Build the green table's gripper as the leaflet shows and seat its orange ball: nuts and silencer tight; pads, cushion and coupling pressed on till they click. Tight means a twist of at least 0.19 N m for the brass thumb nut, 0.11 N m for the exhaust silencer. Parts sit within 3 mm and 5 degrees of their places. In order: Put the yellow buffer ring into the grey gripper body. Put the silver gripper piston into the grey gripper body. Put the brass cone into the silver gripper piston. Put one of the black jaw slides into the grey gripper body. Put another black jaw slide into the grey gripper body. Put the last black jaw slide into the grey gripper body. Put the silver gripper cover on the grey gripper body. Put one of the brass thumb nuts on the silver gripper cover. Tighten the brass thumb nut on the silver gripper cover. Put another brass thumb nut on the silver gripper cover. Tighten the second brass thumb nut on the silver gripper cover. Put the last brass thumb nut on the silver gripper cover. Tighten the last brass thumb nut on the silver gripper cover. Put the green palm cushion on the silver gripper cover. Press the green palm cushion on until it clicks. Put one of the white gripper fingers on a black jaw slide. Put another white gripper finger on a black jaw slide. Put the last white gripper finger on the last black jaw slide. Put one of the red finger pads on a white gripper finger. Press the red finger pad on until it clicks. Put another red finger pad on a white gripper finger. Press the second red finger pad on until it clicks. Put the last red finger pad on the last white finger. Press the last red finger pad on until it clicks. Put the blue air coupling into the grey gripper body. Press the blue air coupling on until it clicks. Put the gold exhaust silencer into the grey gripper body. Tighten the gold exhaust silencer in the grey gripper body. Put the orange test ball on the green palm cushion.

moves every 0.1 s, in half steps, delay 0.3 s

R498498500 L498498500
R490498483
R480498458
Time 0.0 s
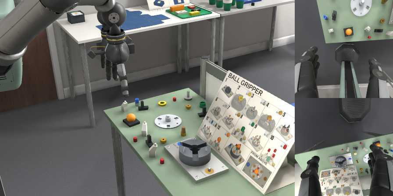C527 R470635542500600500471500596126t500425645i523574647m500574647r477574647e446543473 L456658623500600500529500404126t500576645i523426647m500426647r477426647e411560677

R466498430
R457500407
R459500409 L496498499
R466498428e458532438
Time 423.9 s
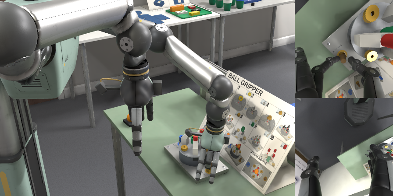C527 R489624448501600500506500600126t500425645i523574647m500574647r477574647e440543394 L545708525494599512522489597020t500519645i523401632m500482647r477398630e503605563

L496498502506390485500
L494498503506390485500i500495495
L496498500506390485500
L498498502506390485500
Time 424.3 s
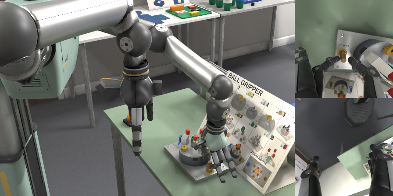C527 R489624448501600500506500600126t500425645i523574647m500574647r477574647e440542394 L545708525494599512441487580020t500519645i523403634m500482647r477398629e503606564

L496498502505398487500
L496498504503436492500
L496498502502478498500
hold
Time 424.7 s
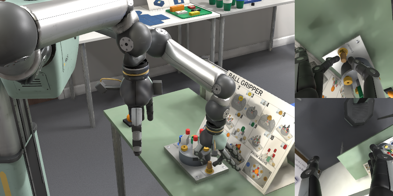C527 R489624448500600500506500600126t500425645i523574647m500574647r477574647e440543394 L545708525495599512401494508020t500519645i523403634m500482647r477398629e502609564

hold
L498498502t500499500m500502500
L500498502t500495500m500505500
Lm500505500
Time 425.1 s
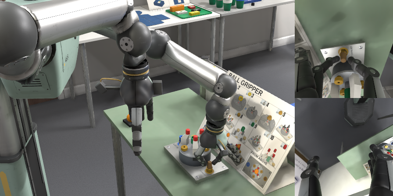C527 R489624448501600500506500600126t500425645i523574647m500574647r477574647e440543394 L545708525494599512402497479020t500519645i523402634m500482647r477398629e501611564

Lm500505500
Lt500499500m500501500
Lt500496498i500496496m500508497r500501501
Lt500492497i500499499m500514494r500505504
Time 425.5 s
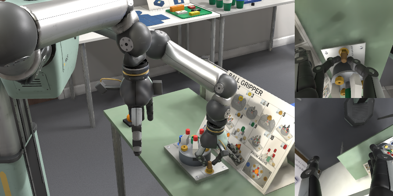C527 R489624448501600500506500600126t500425645i523574647m500574647r477574647e440543394 L545708525494599512402497479014t500517645i523402634m500485647r477398629e501610563

L496498502500506500500t500489495i500502502m500518491r500506505
L496496502496542504500i500504503m500517492r500506505e504488498
L496496502493580509500t500488496i500505503r500506505
L496496502493594513500t500489496i500505503r500507505
L496496502493596513500i500506504r500507504
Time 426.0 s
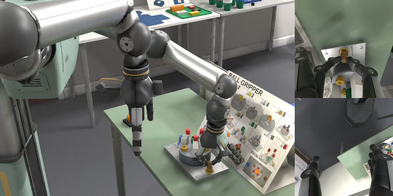C527 R489624448500600500506500600126t500425645i523574647m500574647r477574647e440543394 L545708525494599513401496485010t500515644i523405636m500488646r477402633e501610563

L496496502493598513500i500507504r500507504
L496496502493598513500i500507504r500507504e505478487
L496496502493600513500m500517493r500507504
L496496504493600513500i500505502r500507504
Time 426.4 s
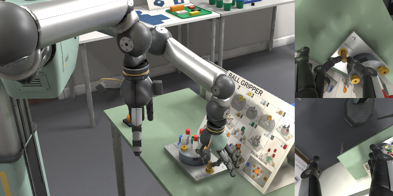C527 R489624448500600500506500600126t500425645i523574647m500574647r477574647e440542394 L545708525494599512416489554010t500515645i523411640m500487646r477411639e503607564

L496496504493596513500i500504502r500507503
L496496504493596513500
L496496504495598513500i500503501
L496498504495598513500
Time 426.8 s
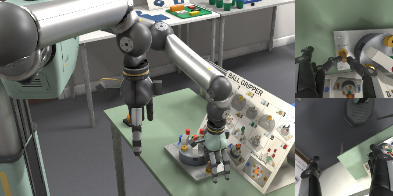C527 R489624448501600500506500600126t500425645i523574647m500574647r477574647e440543394 L545708524494599511478487597010t500515645i523419644m500487646r477419643e504603563

L496498504493598513500
L496496504493598513500
L496496504493598513500e497498490
L496498504493598513500e495506492
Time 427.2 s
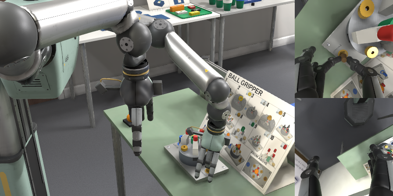C527 R489624448501600500506500600126t500425645i523574647m500574647r477574647e440543394 L545708524493599512550493586010t500515645i523422645m500487646r477423645e504600561

L496498504493598513500e495504492
L496498504495592511500e495504492
L496498504497556506500
hold
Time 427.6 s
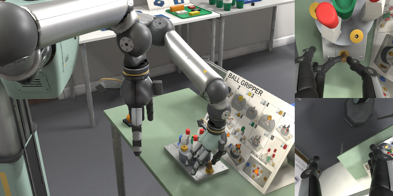C527 R489624448500600500506500600126t500425645i523574647m500574647r477574647e440542394 L545708524493599512596503528010t500514644i523422645m500487647r477423645e504598560

L496498504500502500500
hold
Lt500492497m500514494
Lt500497499m500505498
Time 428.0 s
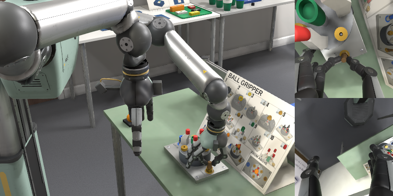C527 R489624448501600500506500600126t500425645i523574647m500574647r477574647e440542394 L545708524493599513600508494010t500514644i523422645m500487647r477423645e504598560

Lt500501500m500499500
hold
Lt500501500m500499500
Lt500501500
Lt500503500i500497499m500496500r500497499
Lt500503500m500497500
hold
Lt500501500i500489494r500489494
Li500486492r500486492
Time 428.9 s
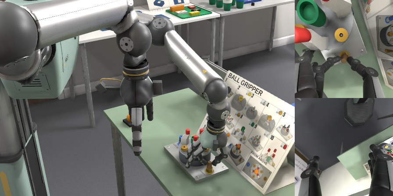C527 R489624448501600500506500600126t500425645i523574647m500574647r477574647e440543394 L545708525493599513600508494017t500518645i523421644m500483647r477421644e504598560

Li500485491r500486492
L498498502500494500500i500488491r500488492
L496498504503458494500i500492493r500491493
L494498505505420487500t500501500i500494495
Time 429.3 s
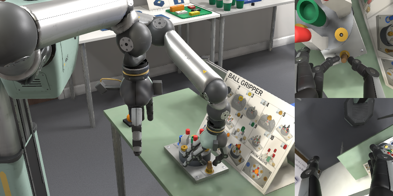C527 R489624448501600500506500600126t500425645i523574647m500574647r477574647e440543394 L545708525493599513600507494019t500519645i523409638m500482647r477409638e504598560

L496498504506404485500r500497497
L498498504506400485500
L496498502506400485500r500498498
L496498502507400487500
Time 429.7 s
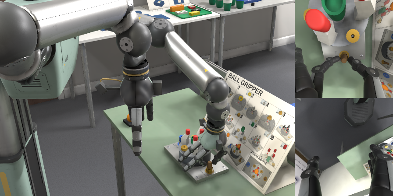C527 R489624448501600500506500600126t500425645i523574647m500574647r477574647e440543394 L545708525494599513594501534020t500519645i523398630m500482647r477399631e504600562

L498498502505400487500e495508494
L496498502505400487500e500498496
L498498504507400487500r500497497e497498492
L496498502507402487500
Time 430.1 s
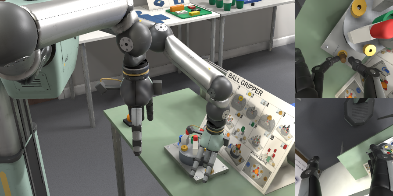C527 R489624448501600500506500600126t500425645i523574647m500574647r477574647e440543394 L545708525494599513543491590020t500520645i523397629m500482647r477400631e503604563

L496498502506400485500e498504496
L496498504507398487500e497498494
L498498502505400487500e499496494
L496498502505408487500
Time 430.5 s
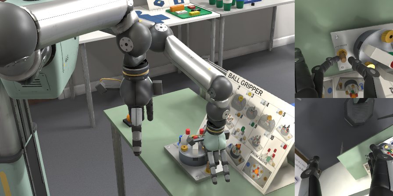C527 R489624448501600500506500600126t500425645i523574647m500574647r477574647e440543394 L545708525494599513468486594020t500520645i523397629m500482647r477399631e503604563

L496496502503444492500
L496498502502480498500
hold
hold
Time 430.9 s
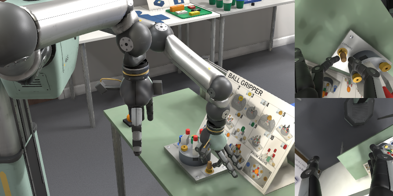C527 R489624448501600500506500600126t500425645i523574647m500574647r477574647e440543394 L545708525494599513414489550021t500520645i523397629m500482647r477399631e504604563

Lt500499500m500503499r500498498
L498498502t500495500m500506499
hold
Lt500495500m500505500
Lt500495500m500499500
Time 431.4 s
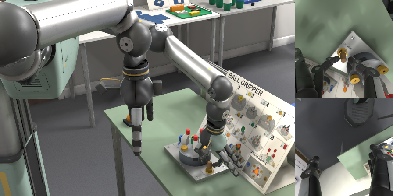C527 R489624448501600500506500600126t500425645i523574647m500574647r477574647e440543394 L545708525494599513413489547020t500520645i523397629m500482647r477400631e503604563

Lt500495498m500509496
Lt500484492i500503503m500526486r500501500
Lt500475486i500506505m500540475r500503503
Lt500473484i500508506m500542472r500505504
L496498502500504500500t500473484i500506505r500505504
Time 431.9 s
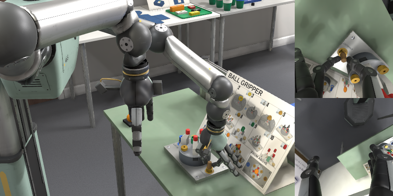C527 R488624448501600500506500600126t500425645i523574647m500574647r477574647e440543394 L545708525494599513413489548012t500515645i523397629m500485647r477400632e503604562

L496498502498524502500i500506505r500505504
L496498502497544506500i500507505r500505503
L496498502497546506500i500505504
L496498502497540506500i500503502r500503502
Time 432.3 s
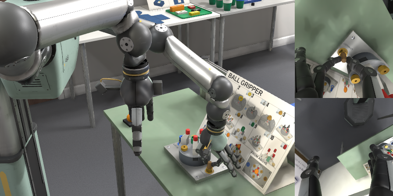C527 R489624448500600500506500600126t500425645i523574647m500574647r477574647e440543394 L545708525494599513413489549008t500514644i523405635m500487645r477406636e503605562

L496498502497538506500i500503502r500506503e499488488
L496498502498538504500
L496498502498538504500
L496498502497536506500r500504502
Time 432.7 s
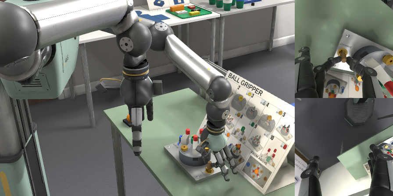C527 R489624448501600500506500600126t500425645i523574647m500574647r477574647e440543394 L545709525494599512434487574008t500514644i523411640m500487645r477411640e504603563

L496498502497536506500r500505502
L496498502499538506500
L496498502499538506500
L496498502498538504500
